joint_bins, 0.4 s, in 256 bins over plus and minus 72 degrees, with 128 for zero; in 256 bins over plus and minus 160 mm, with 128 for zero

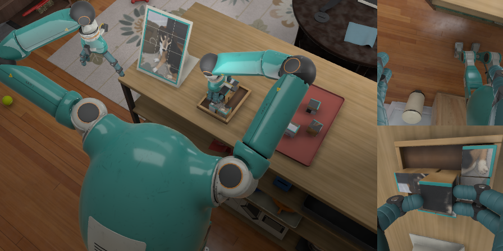R joints 139 45 -106 113 -90 68 106, 483 -36 85, 31 -8 -95, -94 15 -31, 34, tips 0 -29 131, 12 23 130, -12 23 130. L joints 122 117 -63 131 -55 104 -42, 306 346 244, 0 0 -100, 0 -100 0, 126, tips 0 75 145, 12 -74 147, -12 -74 147. Torso joints 388. Base. Camera -295 -320 1191, 45 26 -85, 43 -90 -5

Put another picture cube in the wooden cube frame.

127 127 128 128 127 127 129 39 128 128 128 128 128 128 128 128 128 128 128 128 128 128 128 128 255 128 128 128 128 128 128 128 128 128 128 128 128 128
